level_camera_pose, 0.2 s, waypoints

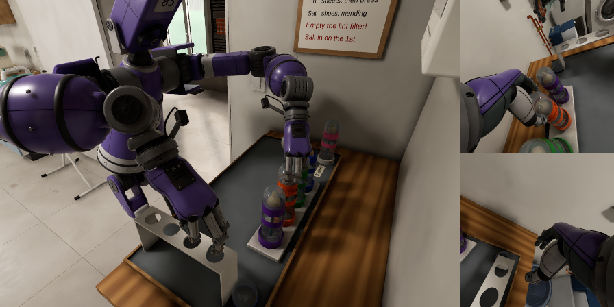R -59 334 287, 0 100 1, 74 0 -68, 64, tips 15 7 124, 24 86 125, 6 86 126, -10 40 66. L 149 398 534, 0 100 0, 5 0 100, 49, tips 15 -15 124, 23 -79 125, 5 -79 125, -10 -42 56. Base. Camera 1477, -1 53 85, 100 2 0
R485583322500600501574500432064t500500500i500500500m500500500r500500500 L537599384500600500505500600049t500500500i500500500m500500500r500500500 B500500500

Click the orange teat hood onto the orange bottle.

R485583322500600501574500432065t500499500r500500499 L537599384500600500505500600034t503468492i498518497m501515496
